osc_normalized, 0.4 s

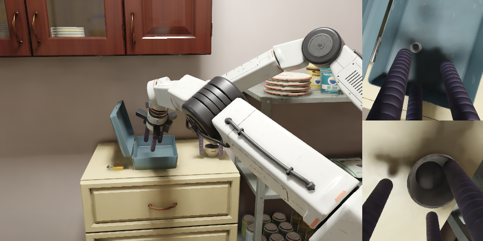R 727 -281 36, 11 -21 -97, 46 -86 23, 72. L 854 -80 92, 43 -24 -87, -28 -95 12, 42. Camera 94 669 475, 62 -74 -27, -77 -64 -1

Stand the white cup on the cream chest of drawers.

[0.004, -0.003, -0.004, 0.002, 0.003, -0.002, -0.61, -0.236, 0.229, 0.281, 0.000, 0.000, 0.000, 0.27]
